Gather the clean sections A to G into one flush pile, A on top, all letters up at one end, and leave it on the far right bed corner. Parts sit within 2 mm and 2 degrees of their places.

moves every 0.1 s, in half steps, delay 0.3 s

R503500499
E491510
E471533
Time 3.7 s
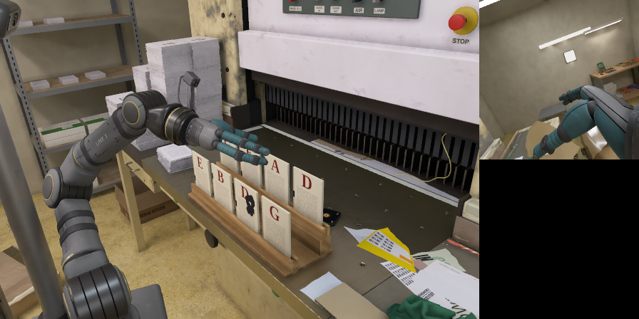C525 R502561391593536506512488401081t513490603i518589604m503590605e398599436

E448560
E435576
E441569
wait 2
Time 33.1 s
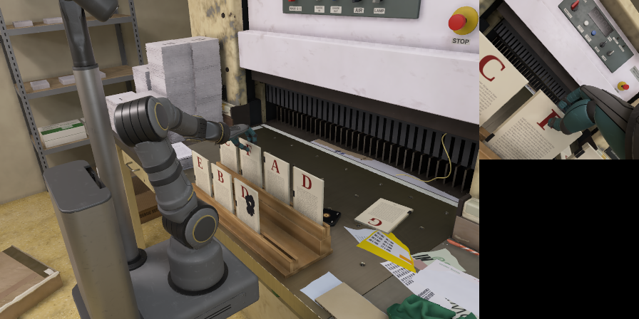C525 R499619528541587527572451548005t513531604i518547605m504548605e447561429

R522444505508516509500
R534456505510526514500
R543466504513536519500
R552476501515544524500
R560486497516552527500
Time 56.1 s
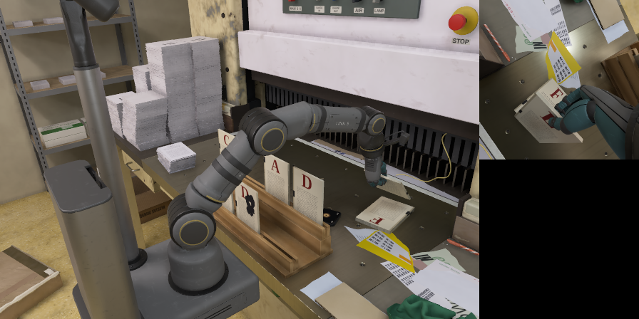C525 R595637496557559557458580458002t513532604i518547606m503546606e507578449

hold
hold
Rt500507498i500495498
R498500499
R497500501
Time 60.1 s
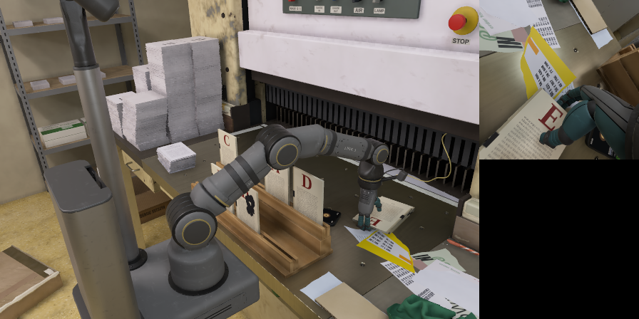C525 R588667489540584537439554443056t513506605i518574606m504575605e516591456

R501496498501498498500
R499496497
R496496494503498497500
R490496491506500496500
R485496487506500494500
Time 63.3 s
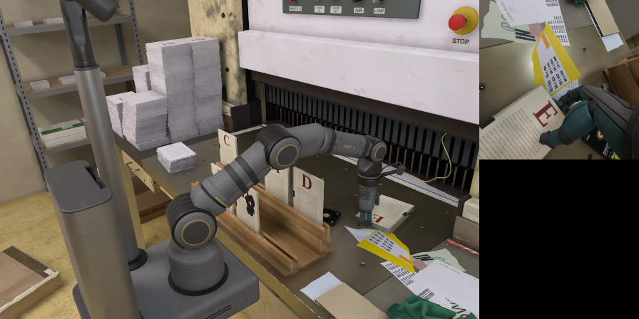C525 R589665493537581546450559437055t513506605i518573606m504573605e516590455

R476452490482476492500t500507500i500492500m500492500
R472446491476468490500t500511500i500489500m500488500
R468444489470460488500t500511500i500489500m500488500
R465442491467454485500t500510500i500495500m500495500
R461440491464448482500t500503500i500495500m500496500
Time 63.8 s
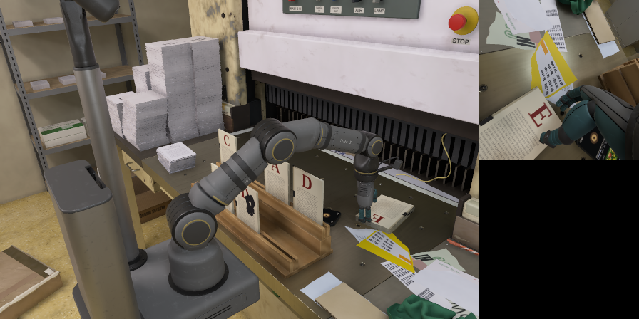C525 R586660492536582545455557431050t513508605i518570606m504570605e512586455

R459438491463444479500i500499500m500499500
R457438490463442479500t500503499i500495499m500497499
R455438489463440477500t500502500i500499500m500499500
R453438489465438478500t500504499i500497499m500499499
R452438486467436479500t500501500i500501500m500500501
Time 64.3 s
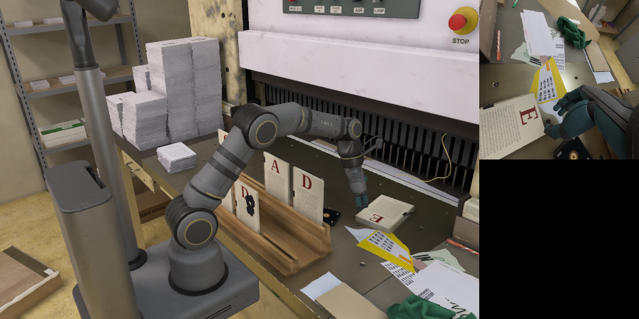C525 R579649490532587537486543411028t513519605i518559606m504559605e502576456

R452438486469434479500m499500500
R450440486469432479500m500500501
R450440486471432480500
R451440484473430480500
R451442484475430481500m500500499
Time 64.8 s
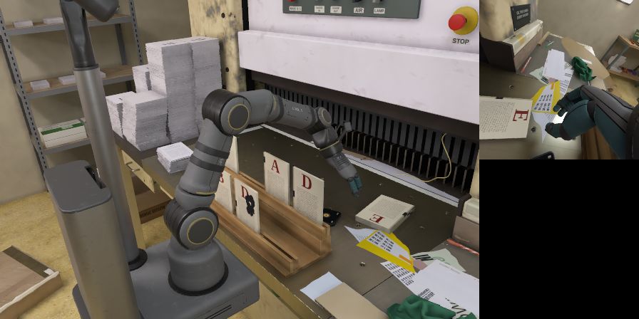C525 R570637487532590529530520407023t513522604i518557605m503558605e486565451

R451444482474430483500
R451446482474430483500
R452448480475430485500
R452450480475430487500
R454452480474430489500
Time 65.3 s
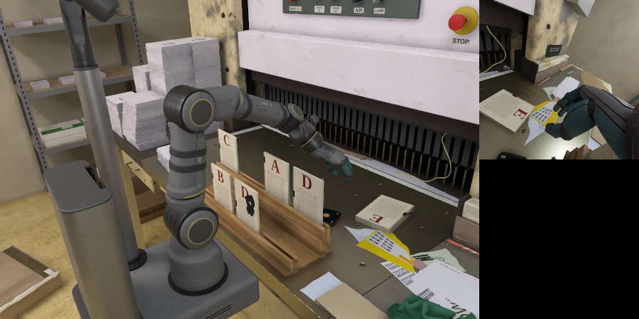C525 R560625484531591528571497430024t513521604i518558605m504557605e468560440

R456454481474428489500
R456458481474428489500
R458464480473428491500
R460468480473430493500
R462474481474432496500
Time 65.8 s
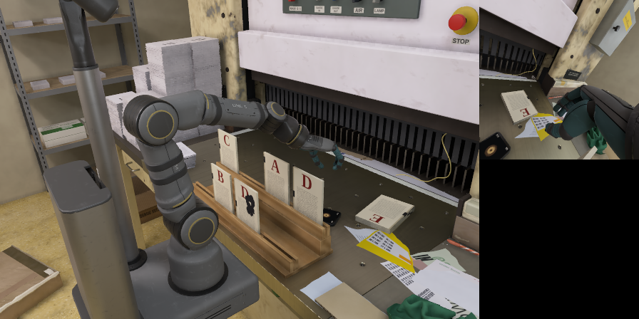C525 R550616480527593525594481472024t513521604i518558605m503558605e451561428

R464480482474434496500
R466486482474438496500
R470492484476444496500
R475494485478454497500
R480496489482464496500
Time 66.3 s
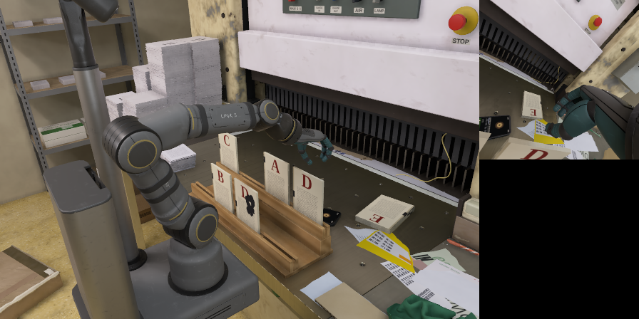C525 R542609476521596520594475521024t513521604i518558605m503558605e446567411

R487498494488476498500
hold
hold
hold
hold
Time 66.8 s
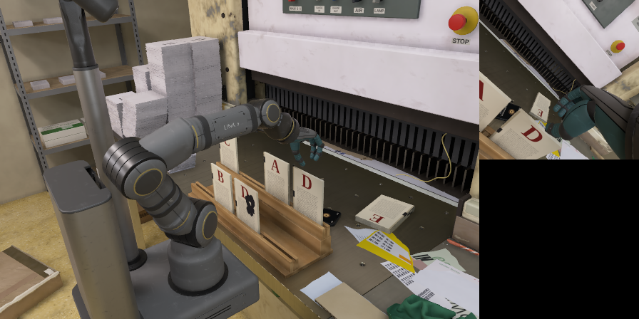C525 R536608473519597513582478552024t513521604i518558605m503558605e449572399

hold
hold
R504500501
hold
hold
R504500499
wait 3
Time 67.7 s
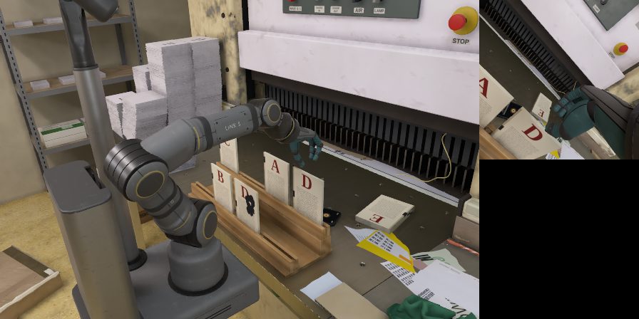C525 R536608473518598512581478554024t513521604i518558605m503558605e450573399

R502520501
R503540499
R503556499
R503562499t500503500i500498500m500498500
R502554501t500502500i500499500m500500501
R502542501t500506499i500497500m500499500
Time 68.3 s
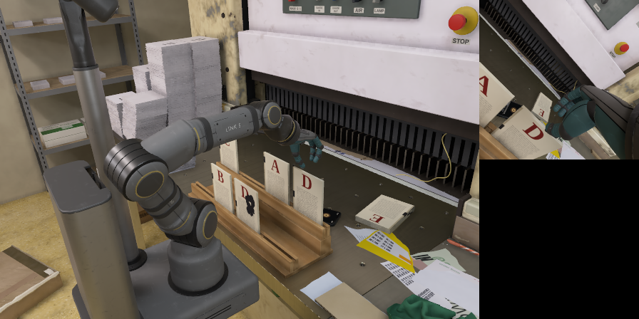C525 R536610473518598512581478554024t513521604i518558605m503558605e450573399

R502526501t500502500i500497500m500497500
Rt500503500i500498500m500498500
Rt500499500i500499500m500498500
Rt500502500i500498500
Rt500506498i500496499m500498499
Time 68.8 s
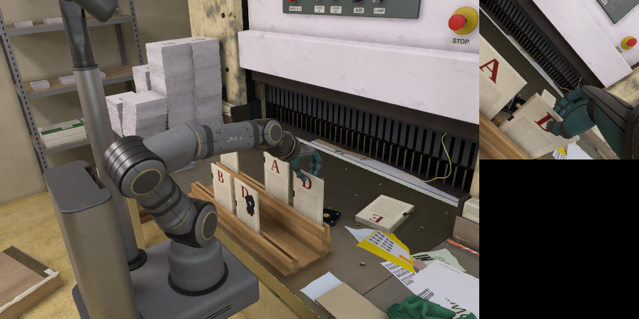C525 R536620473518598512581478554018t513526604i517555605m504556605e449572400

Rt500503500i500496500m500495500
Rt500502500i500496500
Rt500501501m500496500
Rt500502501i500496500m500495500
Rt500503500i500496500m500495500
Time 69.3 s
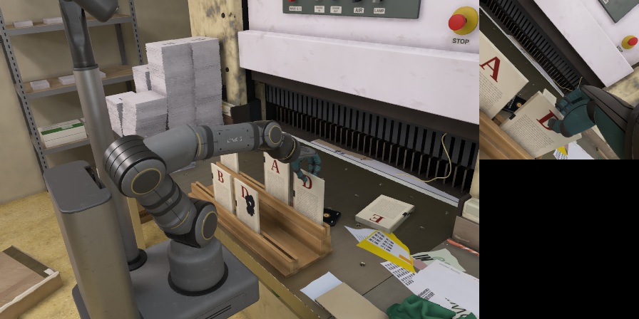C525 R536621473518598512581478554009t513529604i517551605m504552605e449572401

Rt500504500i500496500m500495500
Rt500501500m500499500
Rt500505498i500498499m500499499
Rt501509497i500496498m500498498
hold
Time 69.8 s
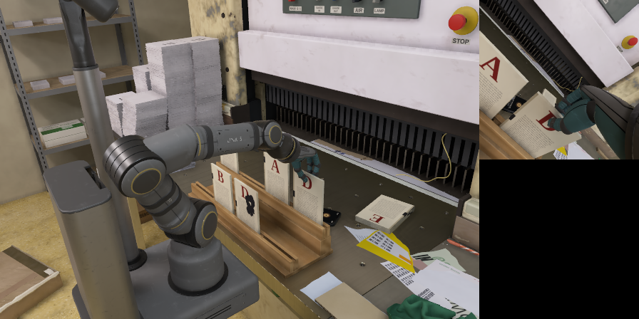C525 R536620473518598512581478554004t513530605i518546606m503546606e449572401

Ri500495498m500497498
Rm500497499
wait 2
R502492501
R502484501
R502470501
R502458501
R502446501
R502438501500502500500
R508438503504510501500e504496501
